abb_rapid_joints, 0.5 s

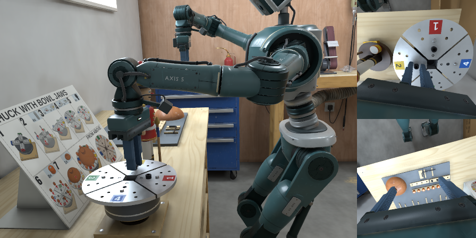R joints 116 33 -90 103 -65 99 -108, 402 -108 283, 0 0 -100, 0 100 0, 110. L joints 75 71 -66 71 82 -98 -16, 462 545 126, 0 0 -100, 25 97 0, 18. Torso joints 405. Base. Camera 262 1182 403, 14 -96 -26, -99 -12 -6
T_ROB_R: MoveAbsJ [116.0,33.4,-90.1,103.3,-65.4,98.6,-108.1], vmax, fine, tool0;
T_ROB_R: g_MoveTo 110.0;
T_ROB_L: MoveAbsJ [75.2,71.2,-66.4,71.1,82.3,-97.5,-16.1], vmax, fine, tool0;
T_ROB_L: g_MoveTo 18.3;
Set_torso [404.8];
Set_base [0.0,0.0,0.0];

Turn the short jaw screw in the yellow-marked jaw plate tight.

T_ROB_R: MoveAbsJ [115.8,33.5,-90.2,103.5,-65.6,98.4,-108.0], vmax, fine, tool0;
T_ROB_L: MoveAbsJ [73.7,71.1,-64.7,71.2,81.6,-97.6,49.0], vmax, fine, tool0;
Set_torso [406.7];
Set_base [0.0,-0.1,0.0];
